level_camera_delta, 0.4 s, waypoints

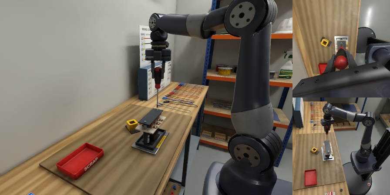R 53 163 706, -1 100 0, 98 1 -20, 33. Base. Camera 489, 0 36 93, 100 1 0

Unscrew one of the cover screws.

R502499498500606500467 B500500500
